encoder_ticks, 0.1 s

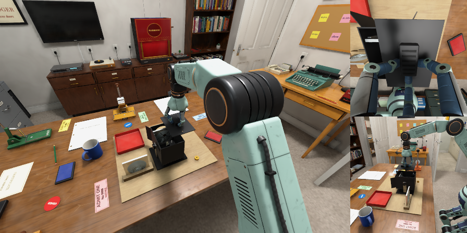R joints 8 23 72 2 74 112, 541 -74 988, 0 0 -100, -51 -86 0, 33, tips 0 -26 146, 22 14 146, -18 11 144. Torso joints 167. Base. Camera 58 172 1431, 72 -35 -60, -43 -90 0
2141,2314,2867,2068,2889,3324,33,0,-26,146,22,14,146,-18,11,144,167,0,0,2048

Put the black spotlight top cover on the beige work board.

2205,2354,2818,2079,2895,3257,19,0,-11,139,5,-1,137,-5,3,138,167,0,0,2048
